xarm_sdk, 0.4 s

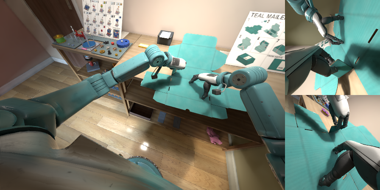R 620 -114 815, 4 2 -100, 77 64 4, 96, tips 15 -12 122, 21 106 124, 4 105 125. L 688 31 870, 71 2 -70, -18 97 -15, 0, tips 15 -37 124, 21 -49 124, 4 -53 125. Base. Camera 186 30 1230, 54 23 -81, 40 -92 0
right.set_servo_cartesian([620.1, -114.4, 815.3, 177.4, 0.3, 130.0])
right.set_gripper_position(850)
right.move_thumb(15.0, -11.7, 122.0)
right.move_index(21.2, 105.7, 124.2)
right.move_middle(4.0, 105.0, 125.3)
left.set_servo_cartesian([688.2, 30.7, 869.9, -167.6, 43.8, -160.8])
left.set_gripper_position(0)
left.move_thumb(14.5, -37.5, 123.9)
left.move_index(20.7, -49.5, 124.1)
left.move_middle(4.5, -53.2, 125.0)
base.move(0.0, 0.0, 0.0)

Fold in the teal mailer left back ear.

right.set_servo_cartesian([618.4, -114.0, 798.2, 178.4, -0.3, 129.5])
right.move_thumb(21.2, -8.2, 122.8)
right.move_index(21.2, 105.6, 124.3)
right.move_middle(3.0, 110.0, 125.3)
left.set_servo_cartesian([672.6, 28.9, 863.8, -167.4, 49.3, -160.0])
left.set_gripper_position(5)
left.move_thumb(21.5, -62.7, 112.8)
left.move_index(19.8, -35.6, 118.2)
left.move_middle(4.3, -44.2, 121.0)
base.move(0.1, -0.1, 0.0)
